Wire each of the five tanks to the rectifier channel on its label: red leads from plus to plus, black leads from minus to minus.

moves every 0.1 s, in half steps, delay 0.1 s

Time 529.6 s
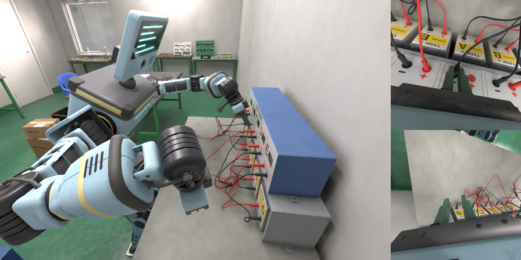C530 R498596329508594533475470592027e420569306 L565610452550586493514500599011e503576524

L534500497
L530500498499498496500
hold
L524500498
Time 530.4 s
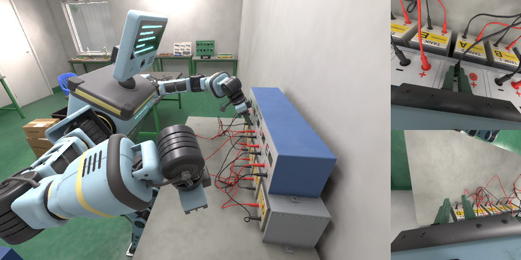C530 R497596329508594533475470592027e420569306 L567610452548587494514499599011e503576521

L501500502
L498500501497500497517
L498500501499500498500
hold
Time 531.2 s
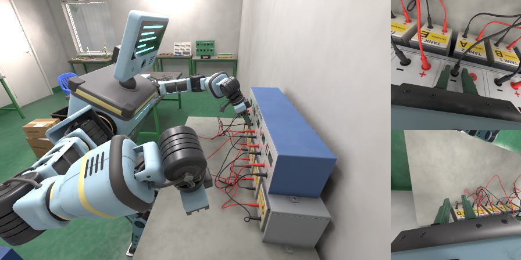C530 R498597329508594533475470592027e421569306 L566609452551586493514500599028e503576523

L452458515502538499500
L441474524502558499500
L445500528499568498500
L452520530500572500500
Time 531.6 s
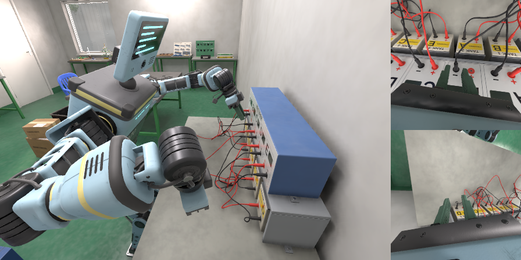C530 R498596329508594533475470592027e421569306 L556602455547586480540499592028e501573534

L455530531500574500500e473532570
L454530529500574500500e474528559
L454530532500572500500e475530551
L454532532500572500500e477530541
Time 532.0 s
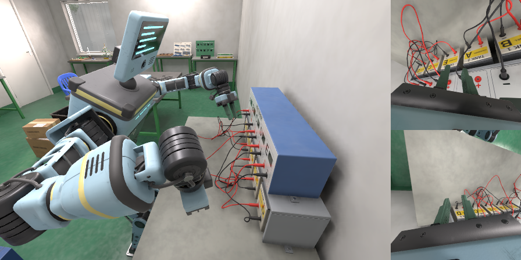C530 R498597329508594533475470592027e421569306 L546607461529586458583500556028e495580550

L455532533499574498500
L455532536502574499500
L453530537502572499500
L453530537502572499500
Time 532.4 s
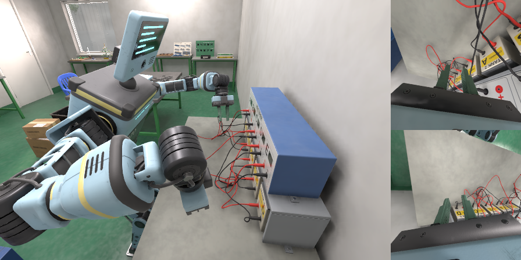C530 R498596329508594533475470592027e421569306 L536613468505586449599500511028e490587557

L452532539500574500500
L453532540500574500500e497512503
L454530542500572497500e500506500
L454530542500572497500e502510496
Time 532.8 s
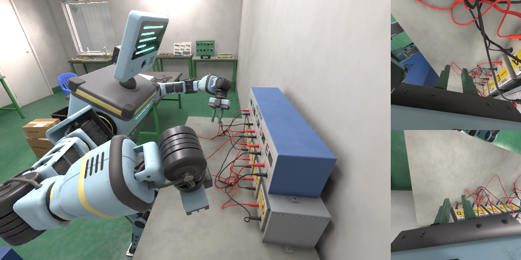C530 R498597329508594533475470592027e421569306 L524621477474586455587500450028e489591559

L455532543502574499500e503512492
L457532545502574499500e503510492
L458530544500572500500e502498499
L458530544500572500500e503480500
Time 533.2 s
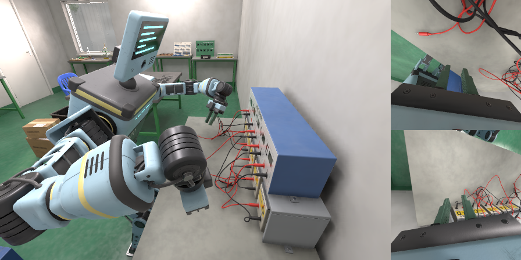C530 R498596329508594533475470592027e421569306 L514627487455586476547500412028e489593558

L460530545502574499500e501462504
L462530545502574499500e501450504
L464532547500572500500e498456507
L465532546499572498500e498466504
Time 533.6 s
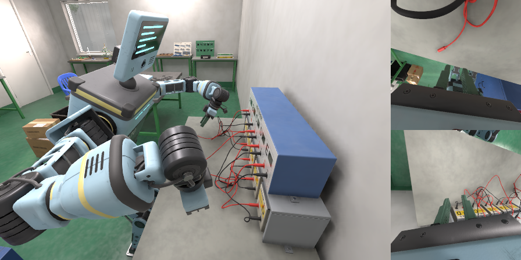C530 R498596329508594533475470592027e421569306 L505634497449586504493500400028e490586558

L467532544499572498500e497480505
L468534543502566499500e495496507
L476540531502552499500e495512507
L487544519500536500500e498518501
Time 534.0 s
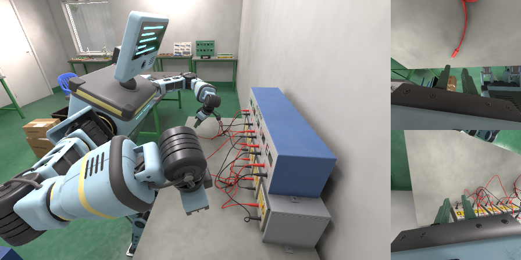C530 R498597329508594533475470592027e421569306 L498641507458586530442500418028e489582560

L495532510500518500500e500512500
L497518503500506500500
L500508500
hold
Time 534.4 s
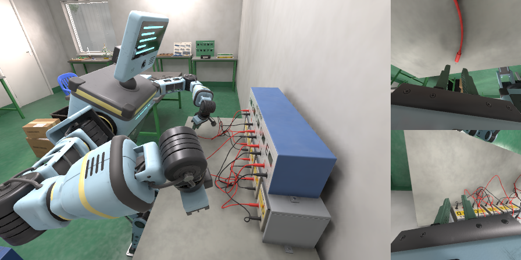C530 R498597329508594533475470592027e421569306 L496648510464586537429500430028e488585560

hold
hold
L498524501
L495548504
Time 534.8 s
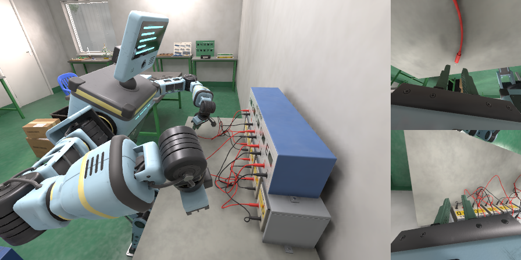C530 R498596329508594533475470592027e421569306 L496649510464586536429500429028e488585560

L495552504
L498542501
L499524498
hold
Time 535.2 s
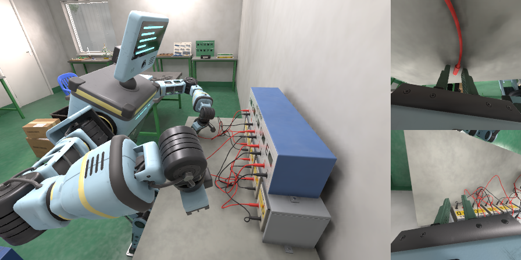C530 R498596329508594533475470592027e421569306 L495659511463586537429500429028e489590560

L500504500500500500472
hold
hold
hold
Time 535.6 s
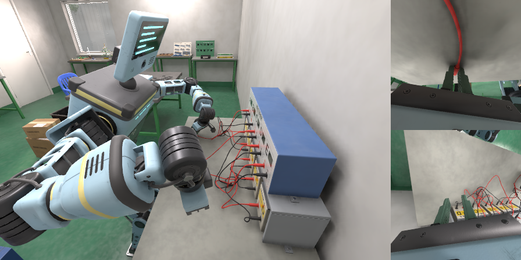C530 R498597329508594533475470592027e421569306 L495659511464585537429500429011e489590559

L497506500
hold
hold
L499476498498492501500
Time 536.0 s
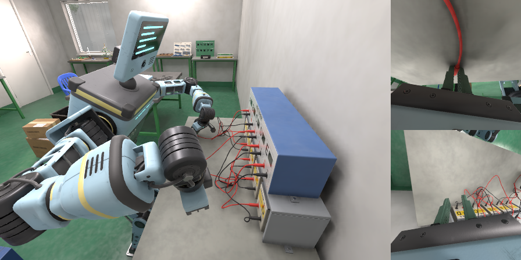C530 R498597329508594533475470592027e421569306 L495659511464586537429501430010e489590559

L499448496498482501500e493472514
L505430488500460500500e492468515
L510432478500440500500e492474512
L513446473498430501500e490480513
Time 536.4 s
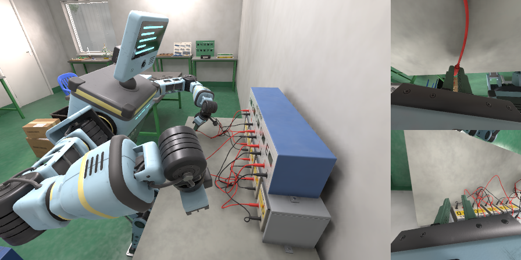C530 R498596329508594533475470592027e421569306 L496648508457586527447500415010e488586561

L517458470500428503500e489486515
L519462470500428503500e487490516
L519464470500428500500e484488519
L519466470500428500500e483490520
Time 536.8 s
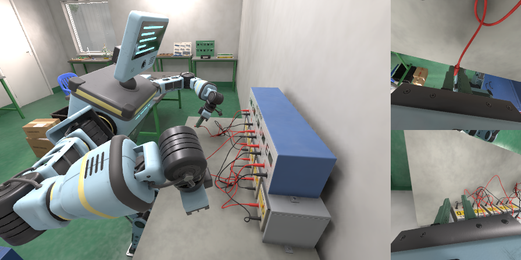C530 R498597329508594533475470592027e421569306 L500638502448586500499500400011e485582564

L522464471500426500500e478492524
L525464471498426501500e477490525
L525464471498428501500e477484522
L523466472500428500500
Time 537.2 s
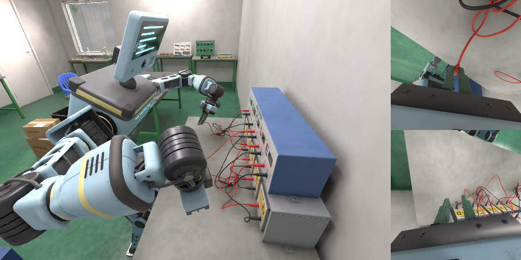C530 R498597329508594533475470592027e421569306 L505631495456586473553500415011e481580569

L525464474500428500500
L526466475498428501500
L529464475498428501500
L530466477500428503500e483482514
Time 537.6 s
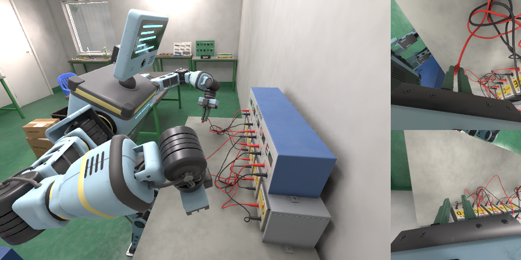C530 R498597329508594533475470592027e420568306 L511623489477586454590500456011e475577574

L530464477501428502500e485476510
L529464478500428500500e488480508
L528464481498426501500e493474501
L527466482500426503500
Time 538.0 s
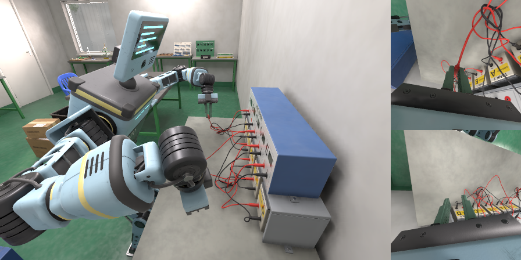C530 R498596329508594533475470592027e421569306 L517615484505586449599500510011e472573577

L527466482498428501500
L528466484500428500500
L528466484500428503500
L530468482500426503500e532456457
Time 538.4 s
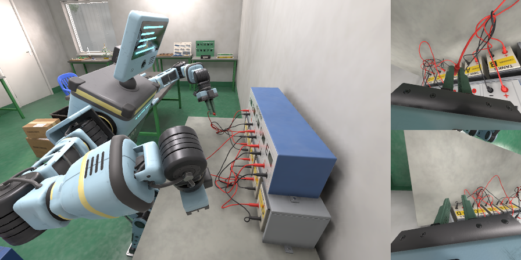C530 R498596329508594533475470592027e421569306 L523608481529586457583500555011e474567574

L538472480498426501500e537448442
L562484465500434500500
L586500450500442500500
L597526444498452501500
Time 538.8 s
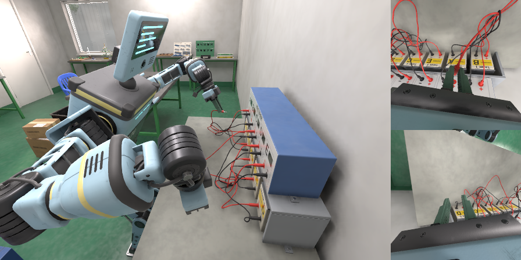C530 R498596329508594533475470592027e421569306 L535602474548586481538500592011e483557561

L593540449498464501500e553504405
L576538466500478500500
L557524483499488498500
L533512493
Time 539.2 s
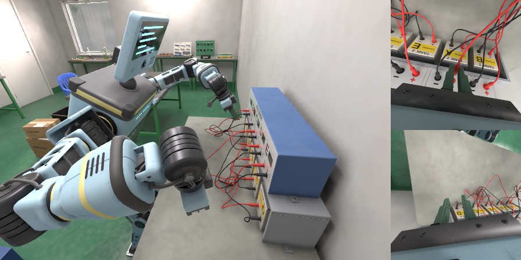C530 R498597329508594533475470592027e421569306 L554609465551586493515499599011e494557541

L516506497
L507500499
L503500500
hold
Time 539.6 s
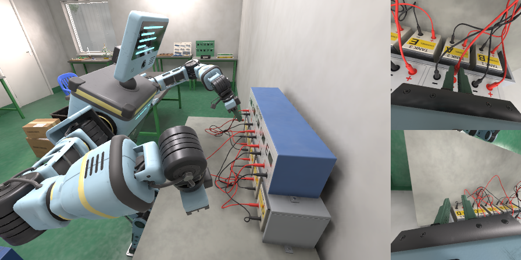C530 R498596329508594533475470592027e421569306 L558610465551585493514500599011e496558538

hold
hold
L514498501
L530498501500498503500
L530498498
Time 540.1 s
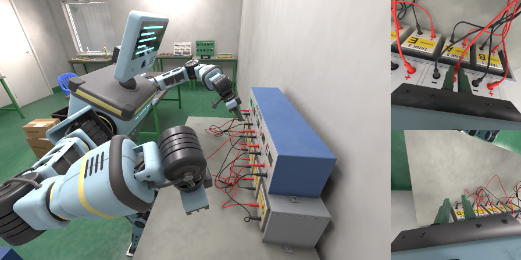C530 R498596329508594533475470592027e421569306 L559610465551586493514500599011e496559538

L523500496
L519500497
L520500499
L524502498
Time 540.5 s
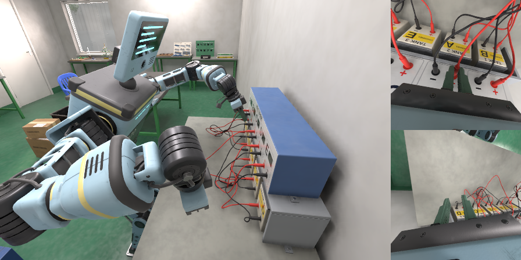C530 R498596329508594533475470592027e421569306 L565610464550586493513500599011e498560535

L526500496e504498483
L526502496
L527502498500500497500
L527502498
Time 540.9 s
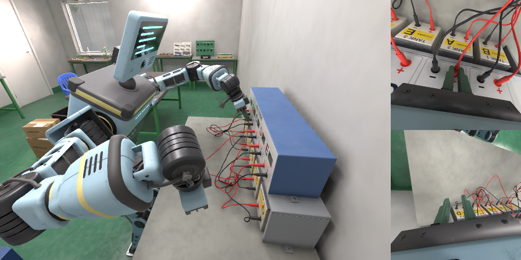C530 R497596329508594533475470592027e421569306 L567610464549587493513500599011e498560532

hold
hold
hold
L516502500
L506502500
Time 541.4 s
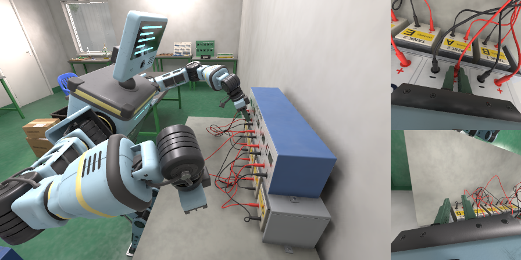C530 R497596329508594533475470592027e421569306 L568610464548588494514499599011e499560531

L501500502
L500500500499500496517
hold
hold
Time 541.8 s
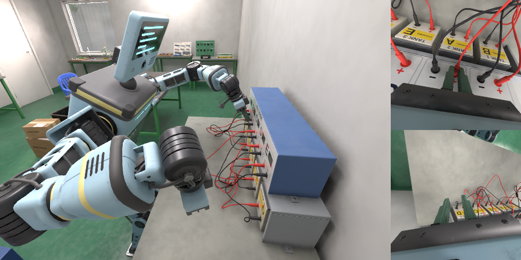C530 R498597329508594533475470592027e421569306 L568610464550586493514500599016e498560533

L500502500500500500500
L497498503
L483476504
L462454508
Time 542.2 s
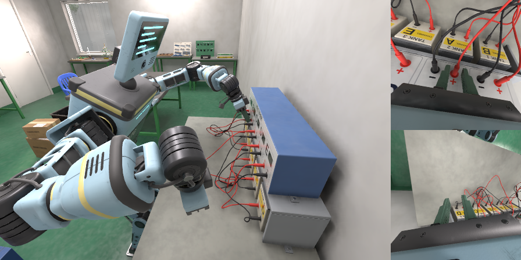C530 R498597329508594533475470592027e421569306 L567610464550586493514500599028e498560533

L433444523e472462545
L406446538e461458562
L393462550e454470576
L386480558
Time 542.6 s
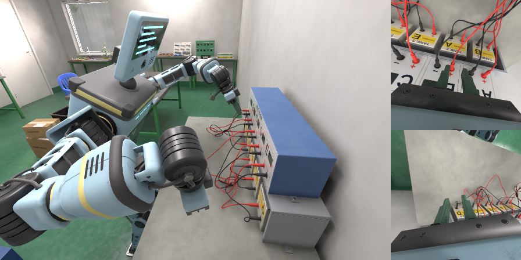C530 R498596329508594533475470592027e421569306 L554599469551586493513500599028e492553542

L389488561
L396492557
L419494543501500502500
L445496528
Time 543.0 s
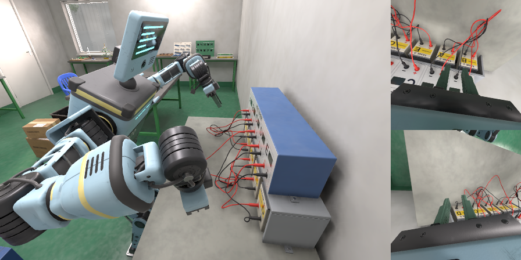C530 R498597329508594533475470592027e421569306 L529595481551586493513501599028e482552560

L470498518
L487500509e498512510
L495500504
hold
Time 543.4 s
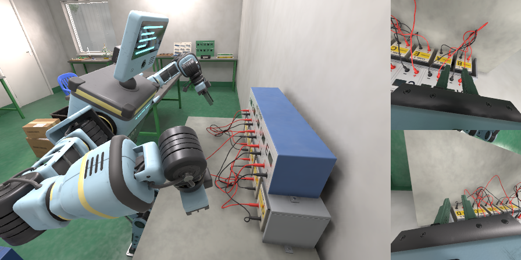C530 R498596329508594533475470592027e421569306 L521594485551586493514500599028e478553565

hold
hold
hold
hold
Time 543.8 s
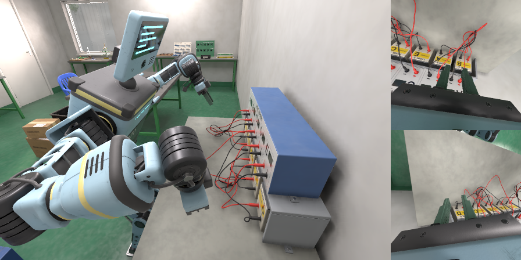C530 R498597329508594533475470592027e421569306 L521594486550586493513500599028e478554565

hold
hold
hold
hold
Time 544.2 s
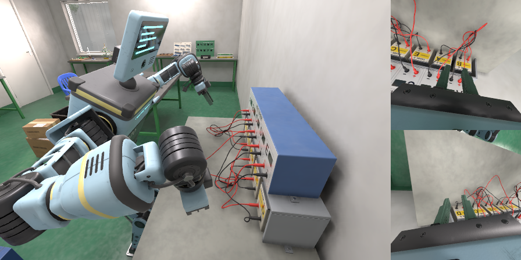C530 R498597329508594533475470592027e421569306 L521594486550586493513500599028e478554565

done
